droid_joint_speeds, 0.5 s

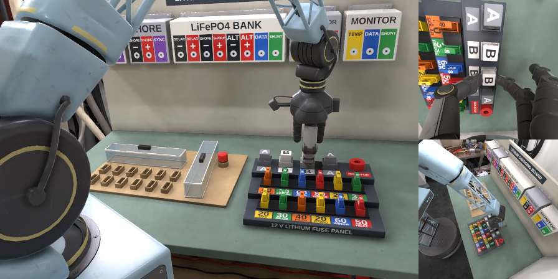R joints -6 41 -4 100 7 36 -34, 754 42 90, 5 3 -100, 85 52 6, 20, tips 0 -22 174, 30 94 176, 0 22 177, -30 94 176. Torso joints 496. Camera -12 -388 527, 63 66 -41, 70 -71 -6

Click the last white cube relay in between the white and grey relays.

[0.00, 0.00, 0.00, 0.00, 0.00, 0.00, 0.00, 0.81, 0.000, -0.063, 0.026, 0.000, 0.005, -0.002, 0.000, 0.093, 0.049, 0.000, 0.004, -0.002, 0.001]
